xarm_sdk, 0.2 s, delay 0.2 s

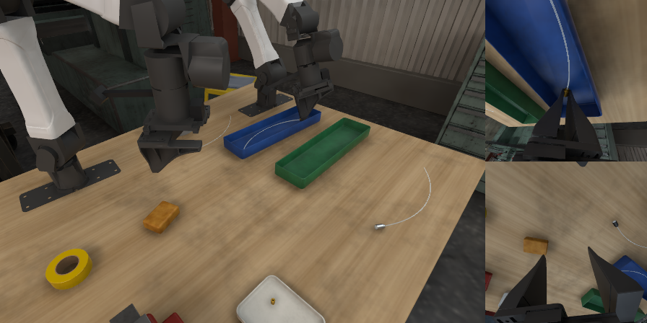R 232 -147 918, -6 2 -100, -75 66 5, 75. L 218 293 838, 28 13 -95, -78 61 -14, 9. Camera 667 -289 1216, -63 50 -60, 64 77 -3
right.set_servo_cartesian([232.3, -147.1, 917.9, 177.0, -1.5, -131.6])
right.set_gripper_position(850)
left.set_servo_cartesian([218.1, 292.6, 838.2, -171.6, 15.9, -125.6])
left.set_gripper_position(100)

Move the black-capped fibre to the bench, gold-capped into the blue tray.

right.set_servo_cartesian([232.3, -146.9, 917.9, 176.9, -1.5, -131.6])
left.set_servo_cartesian([217.7, 291.3, 839.4, -171.3, 15.6, -125.6])
left.set_gripper_position(270)
